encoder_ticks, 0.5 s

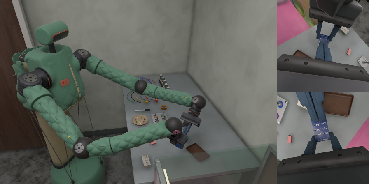R joints 62 15 -45 66 -118 92 -42, 1004 -46 121, 9 35 -93, 98 -22 1, 40. L joints 67 10 -41 49 -93 92 -74, 1022 5 170, -15 -69 -71, -98 22 0, 0. Torso joints 689. Camera 1194 -897 988, -40 76 -51, 89 45 -3
2759,2218,1535,2794,710,3091,1568,40,2812,2165,1579,2608,987,3097,1211,0,689

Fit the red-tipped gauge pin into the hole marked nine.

2759,2218,1535,2794,710,3091,1568,30,2811,2165,1578,2605,987,3095,1207,0,689
